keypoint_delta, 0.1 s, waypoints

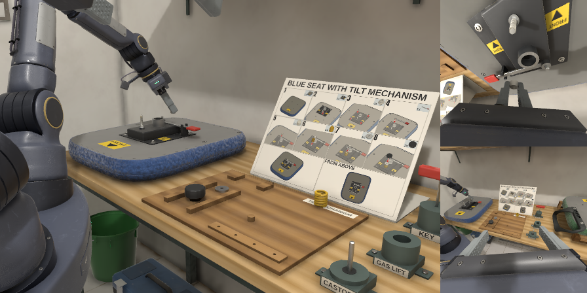R -62 -24 375, 43 41 80, 89 -5 -45, 110. L -153 234 1266, 49 86 14, -28 0 96, 17. Base. Camera 391, 0 28 96, 100 0 0

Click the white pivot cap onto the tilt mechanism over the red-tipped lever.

R500500500 L465509545494501498490501531 B500500500
